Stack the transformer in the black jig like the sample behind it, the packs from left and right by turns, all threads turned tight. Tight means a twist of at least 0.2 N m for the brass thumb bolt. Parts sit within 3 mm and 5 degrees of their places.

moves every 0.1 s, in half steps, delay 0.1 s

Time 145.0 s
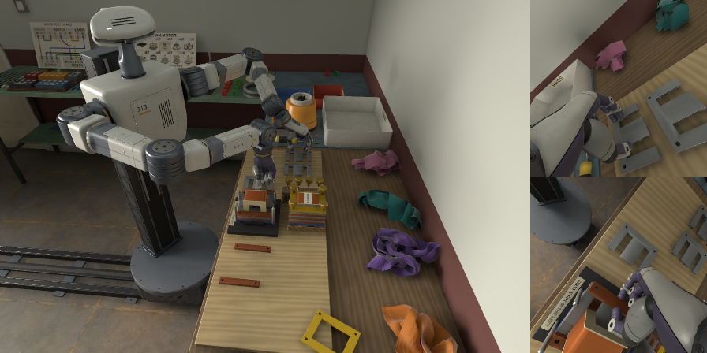C538 R493680461494577436510564576006t518531607i518561608m507545563r490543556l478542551e434620422 L535685538504600499400504504042t515481624i523425625m506425625r490460566l478461559e484618617

Rt499494501i500505500
Rt499494500i499508500m500499505r500498503l500499503
Rt500496499m500499506r500499503
Ri499503499m500500506r500498507l501498506
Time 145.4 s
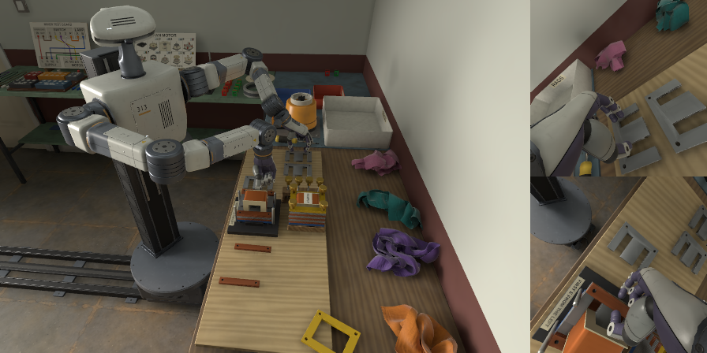C538 R493680461494577436510564576014t517526608i518566608m507545564r490543557l478541551e434620422 L535685538504600499400504504042t515481624i523425625m506425625r490460566l478461559e484618617

Rm500500506r500500504l501499503
R499500502m500499505r500499503l500500502
R501500503r500500502l500500502
R500500504m500500502
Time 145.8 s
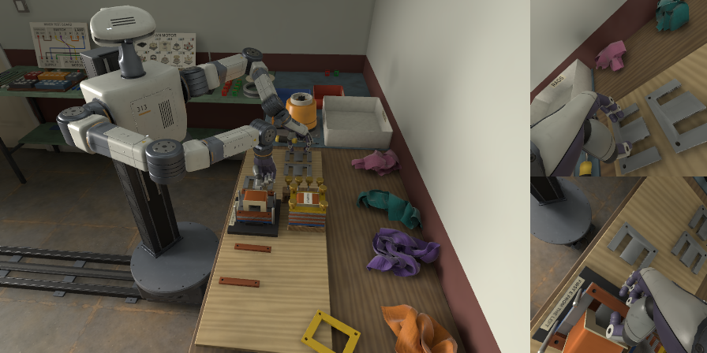C538 R493680461494577436510564576017t517524607i517569608m507544573r490541562l478540556e434620422 L535685538504600499400504504042t515481624i523425625m506425625r490460566l478461559e484618617

Rt500501500r500500502
Rr500500502l500500502
R500500500
Rr500499501
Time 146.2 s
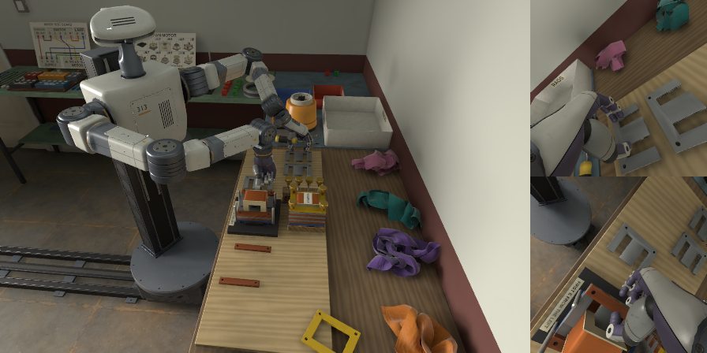C538 R493680461494577436510564576016t517525607i517569608m507544574r490541565l478539558e434620423 L535685538504600499400504504042t515481624i523425625m506425625r490460566l478461559e484618617

Rr500499501l501500501
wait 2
R501498518513500500500
R502498534524498500500
R502500543533498500500
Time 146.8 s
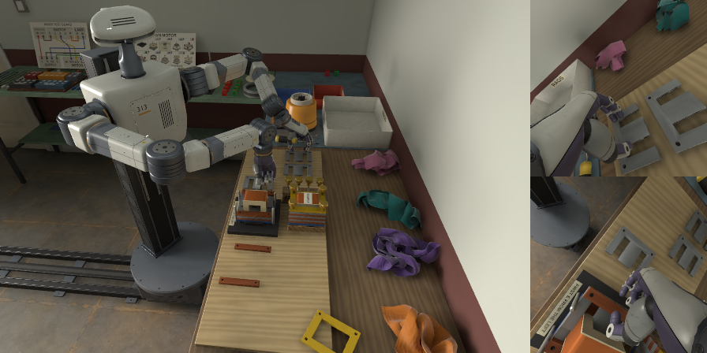C538 R494680465494582443510557581016t517525607i517569608m507544574r490540566l479539560e434622422 L535685538504600499400504504042t515481624i523425625m506425625r490460566l478461559e484618617

R502504543536498499500
R503514541539498496500
R504522535539500496500
R503528523529500498500
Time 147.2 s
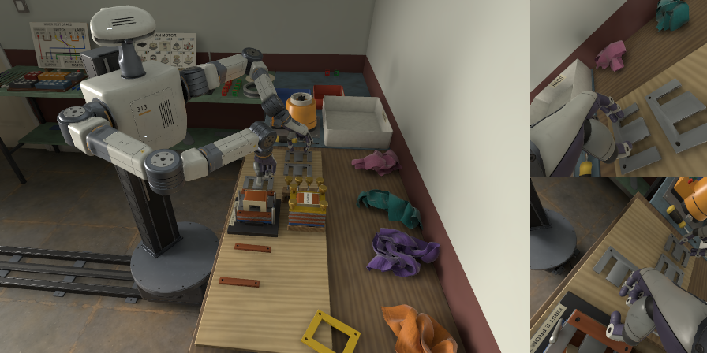C538 R494683474496594467510533594016t517525607i517569608m507544574r490540566l479539560e431630420 L535685538504600499400504504042t515481624i523425625m506425625r490460566l478461559e484618617

R501530512519500498500e492528494
R499522497
R498512486
R498504479
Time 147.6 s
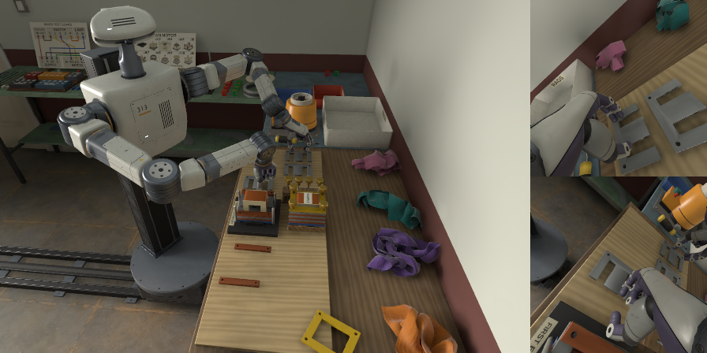C538 R494688475497597475510526596016t517525607i517569608m507544574r490540566l479539560e430634419 L535685538504600499400504504042t515481624i523425625m506425625r490460566l478461559e483618617

R497502477
R498500475t500499500
R497500477
R498500481t500498500
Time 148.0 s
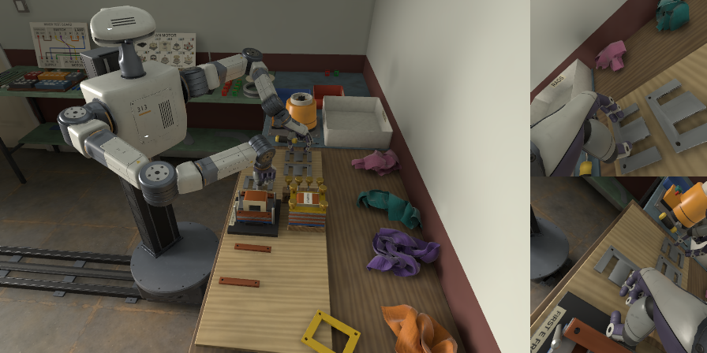C538 R494688471497597474510526596015t517526607i517569608m507544574r490540566l479539560e428634416 L535685538504600499400504504042t515481624i523425625m506425625r490460566l478461559e483618617

R498500486
hold
hold
Rt500498500
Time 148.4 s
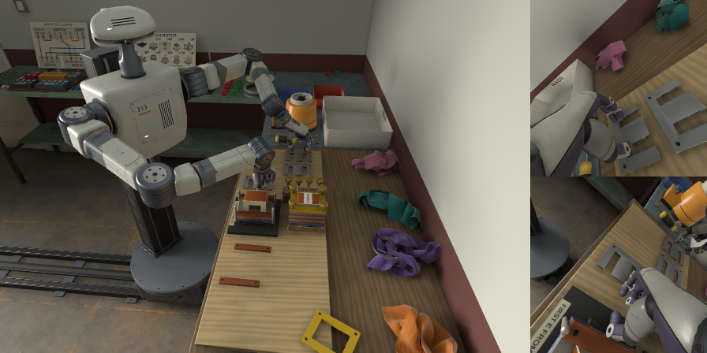C538 R494688469497597475510526596016t517525606i517569608m507544574r490540566l479539560e427634415 L535685538504600499400504504042t515481624i523425625m506425625r490460566l478461559e483618617

hold
R500498500t500498500i500501500
R501490507500502500500t500498500
R501478512500508500500
R499454497503520499500
R497432472503534499500t500501500
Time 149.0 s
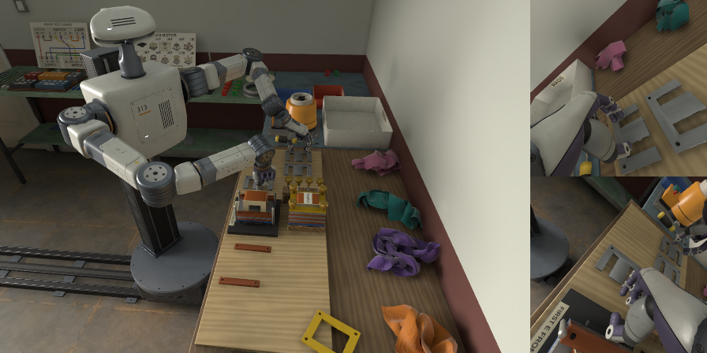C538 R494686470497597474512526596018t517523606i517570608m507544574r490540566l479539560e428633415 L535685538504600499400504504042t515481624i523425625m506425625r490460566l478461559e483618617

R495410449504548500500e469452448
R491408439504556500500e459446442
R489430427505568498500
R490464421506578496500
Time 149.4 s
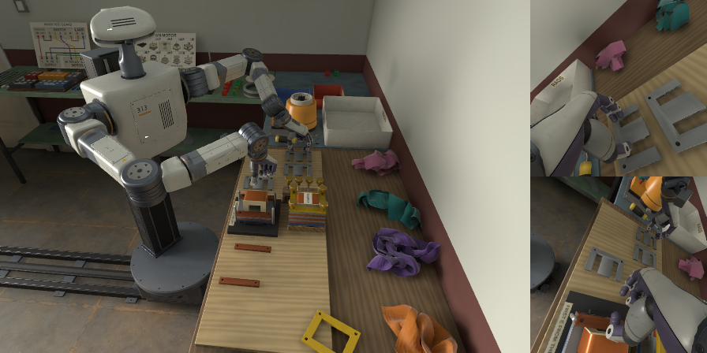C538 R493669461490597479541523588017t517524606i517570608m507544574r490540566l479539560e422625405 L535685537504600499400504504042t515481624i523425625m506425625r490460566l478461559e483619617

R488488411504588495500
R487498408505592494500
R486502406503592493500
R484506409502590495500
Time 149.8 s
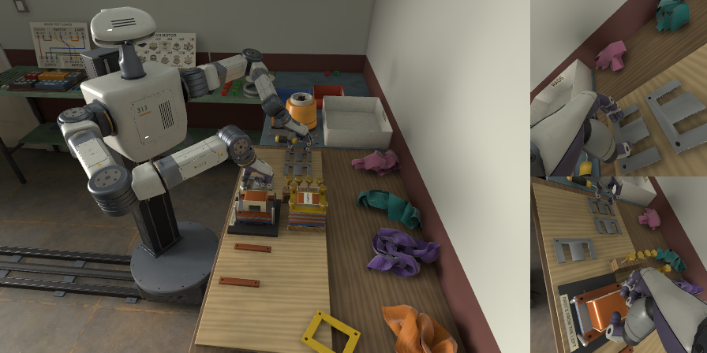C538 R490665444485598491585518549017t517524606i517570608m507544574r490540566l479539560e408622393 L535685537504600499400504504042t515481624i523425625m506425625r490460566l478461559e483619617

R484516409501590494500
R485526407496592494500e457498478
R485538407494592495500e473504488
R484544409494592495500e483512494 L500500500
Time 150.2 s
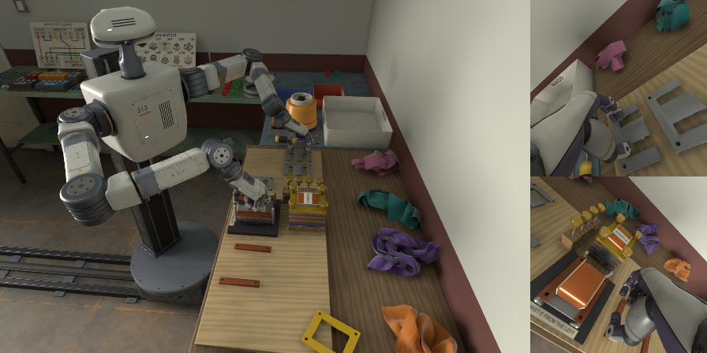C538 R487668423487599501597513480017t517524606i517570608m507544574r490540566l479539560e395622386 L535685538504600499400504504042t515481624i523425625m506425625r490460566l478461559e483618617

R483550411494592495500e492520498 Le500502500
R484546409494592495500e501520503
R485550407494592495500e512524508
R487546408494592495500
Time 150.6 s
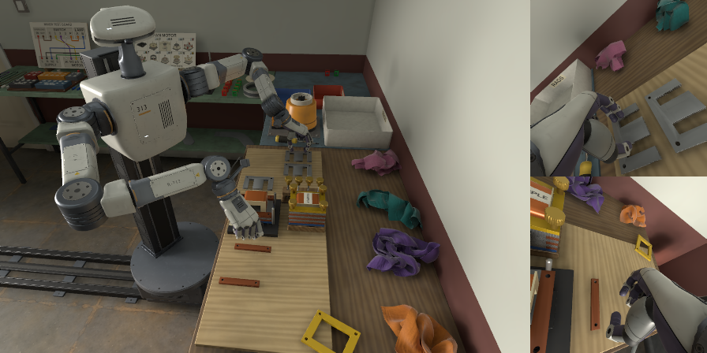C538 R484677406493600504571508430017t517524606i517570608m507544574r490540566l479539560e394625386 L535685538504600499400504504042t515481624i523425625m506425625r490460566l478461559e483618617

R485548412493590497500
R485546418493586497500
R487538428493574497500
R490530445495558498500
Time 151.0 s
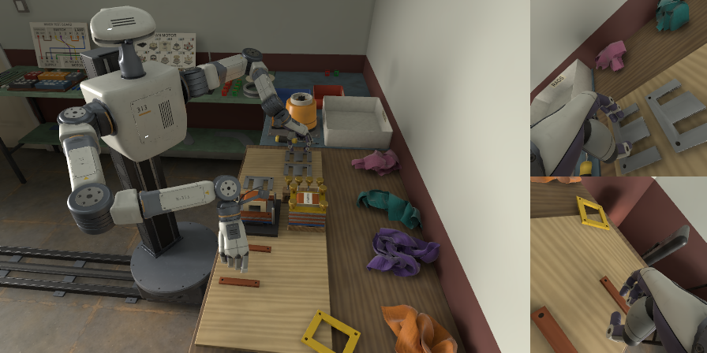C538 R481686388498600502516502401017t517524606i517570608m507544574r490540566l479539560e398631388 L535685538504600499400504504042t515481624i523425625m506425625r490460566l478461559e483618617

R494518471496532498500e517506510
R498506490498512499500
hold
hold
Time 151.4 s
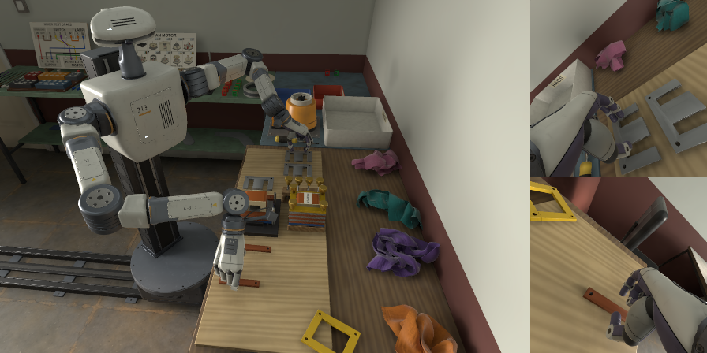C538 R480690380500600500488500401017t517524606i517570608m507544574r490540566l479539560e401633391 L535685538504600499400504504042t515481624i523425625m506425625r490460566l478461559e483618617

hold
hold
R501512503 L500514500
R500524504 L500526500502500501500
R501530503502500501500 L500530500
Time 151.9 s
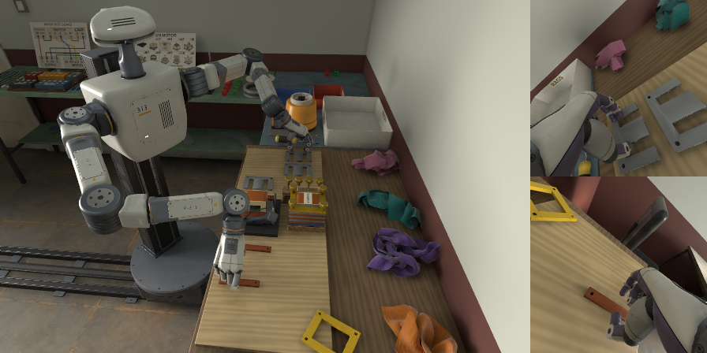C538 R480692381500600500489500401017t517524606i517570608m507544574r490540566l479539560e401634391 L535687538504600499400504504042t515481624i523425625m506425625r490460566l478461559e484618617

R502526501 L500526500
R500520500 L500518500
R499512502 L500512500
hold
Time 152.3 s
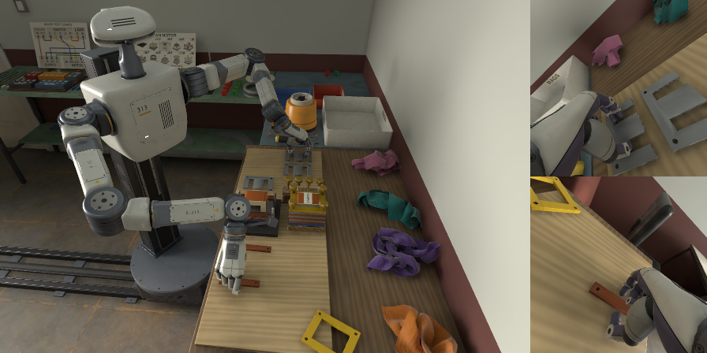C538 R480696381500600500488500401017t517524606i517570608m507544574r490540566l479539560e402636392 L535691538503600500400503504042t515481624i523425625m506425625r490460566l478461559e485618615

R500502500
L500500500
hold
Rt500505500i500495500 Lt500495500i500505500m500504500
hold
Lt500495500m500505500
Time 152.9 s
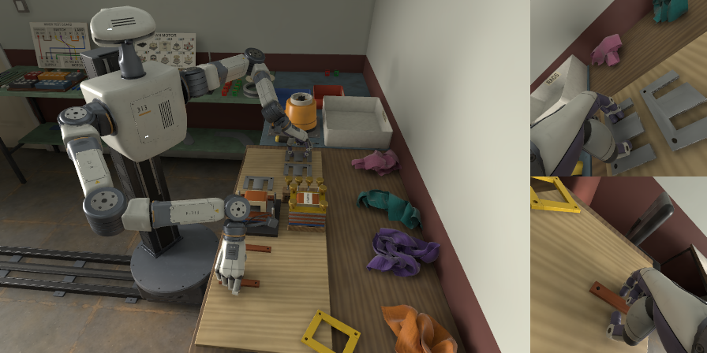C538 R480697381500600500488500401014t517526606i517568607m507544574r490540566l479539560e402637392 L535692538503600500400503504038t515479624i523427625m506427625r490460566l478461559e486618615

Rt501502500i501495500 Lt500501500m500499500
Ri501495500 L500502500t501487497i500506499m500506498r500500499l501500499
Rt500501500 L500504500t502473492i499512497m500512496r500500497l501500497
Rt500503500i500501500 L500506500t504463487i498517495m499517494
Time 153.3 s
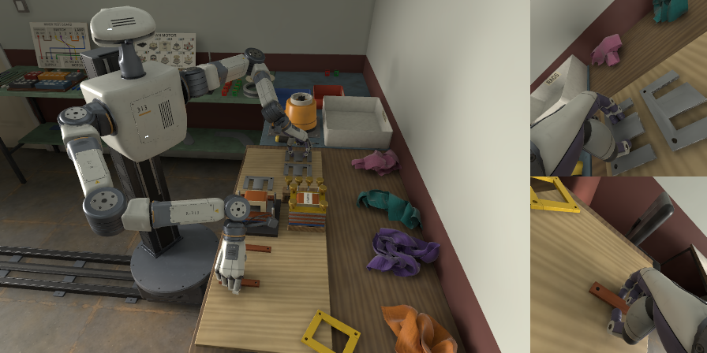C538 R480697381500600500488500401008t518530606i518562608m507544574r490540566l479539560e402637392 L535692538503600500400503504033t515477624i524430625m506429625r490460565l479461558e486618615

Rt500501500i499500500 Lt504465487i498517495r500500497
R500502500t501506497i501493497m500500499r500500499l500500499 Li498518495m499517494r500500497l501500498
R503506499t501513494i502485493m500500497r500500497l500500497 Lt503474491i499511497m500513496l501499498
R503508499t502518490i504481489 Lt503476491i499512497m500514495r500500497l500500498
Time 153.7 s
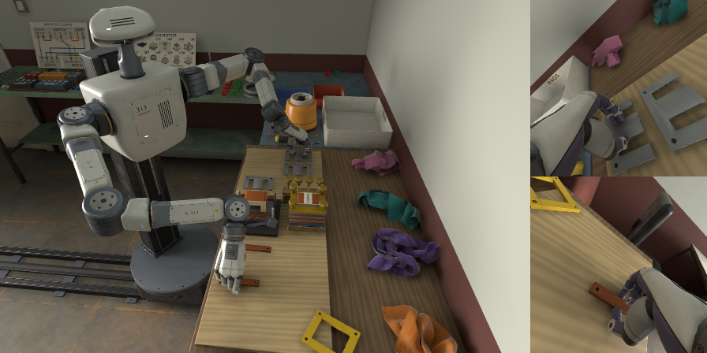C538 R480697381500600500488500401006t518531606i518561607m507544573r490540565l479539559e402637392 L535691537504600500400504504023t515470623i523434624m506430625r490460561l479461555e486618615

R502508501m500500497r500500497 L501510503t504475490r500500497l500500498
Rt502519490i504481489m500500497r500500497l501501498 L501508503
Rm500500497l501501498 Lt504473489i498513496m499515494r500499498l500499498
Rm500500497r500500497l501501498 L500506500t504472488m499516494r500499498
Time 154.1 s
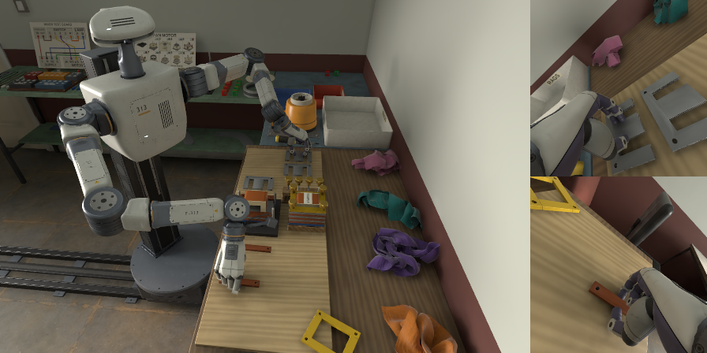C538 R480697381500600500488500401006t518532606i518561608m507544569r490540562l479540556e402637392 L535691538504600500400504504023t514470623i524434625m507430625r490460559l479460553e486618615

R502508501m500500497r500500497l500500498
hold
Rm500500497r500501497l500500498 Lr499499499l500499499
hold
hold
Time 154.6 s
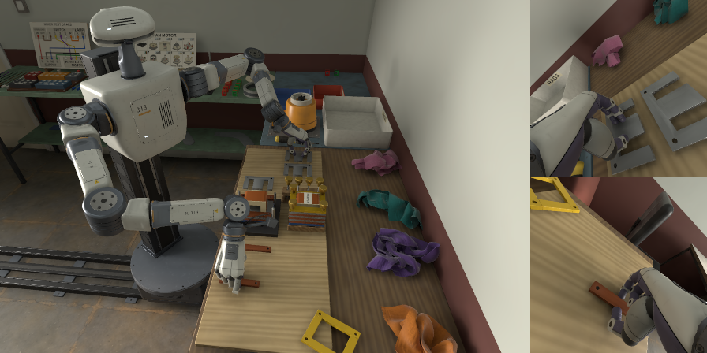C538 R480697381500600500488500401006t519532606i518562608m507544565r490540558l479540553e402637392 L535691538504600500400504504022t514470623i524435624m507431625r490459557l478459552e486618615

R502502501m500501498r499501499l500501498 L500500500r500499499
R502494501 L500494500
R500486500 L500486500
R500476500t501519489i504481487r500501499 L500476500
R500468500 L500468500
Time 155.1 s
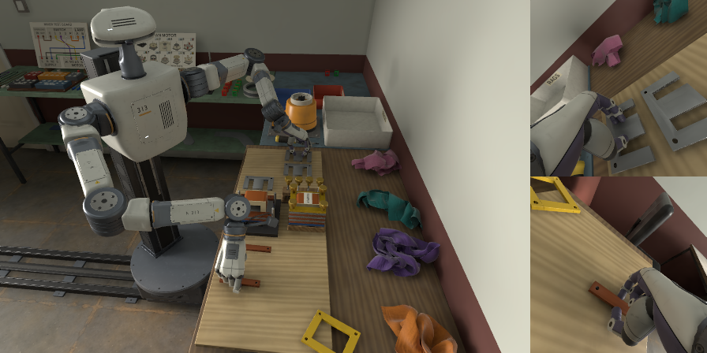C538 R480696381500600500489500401006t519532606i518561608m507545563r490541557l478541551e401636392 L535691538503600500400503504022t514470623i524435625m507430625r490458556l478459551e485618615

R500466500 L500464500
R498478499 L501474498
L500488500
R500500500
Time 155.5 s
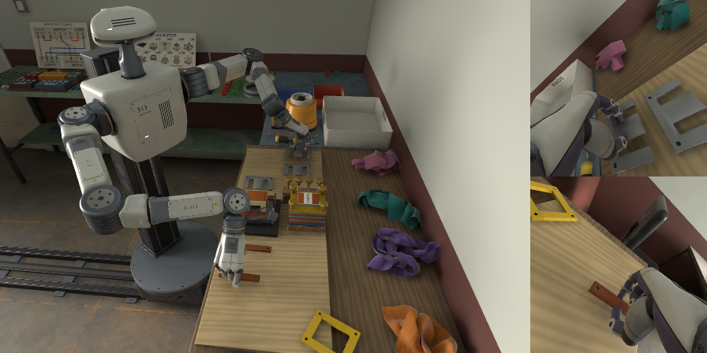C538 R480690381500600500488500401006t519532607i518561608m507545563r490542556l478542551e401634391 L535685538503600500400503504022t514470623i524435625m507430625r490458556l478459551e484618617

hold
R500498500500496500500 L497496497
R498498499500484500500 L493490481500512500500
R495496498500472500500 L485482465500526500500
